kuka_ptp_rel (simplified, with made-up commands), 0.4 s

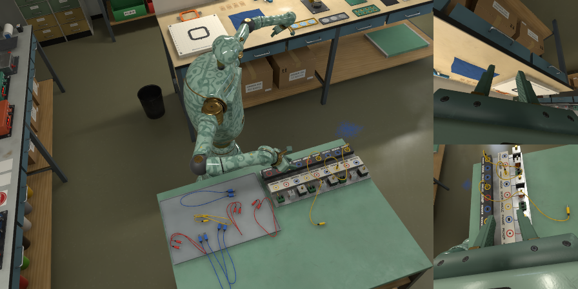R joints 94 92 -89 117 -93 55 -30, 460 -375 243, 57 42 -71, 58 -81 -1, 40. L joints 58 88 -57 65 105 -128 -18, 239 772 189, -47 36 -81, -61 -80 0, 41. Torso joints 387. Base. Camera 463 -1418 1640, -21 61 -77, 97 22 -9

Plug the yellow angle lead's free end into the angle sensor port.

SET_base({forward 0.0, left 3.5, turn_left -4.21})
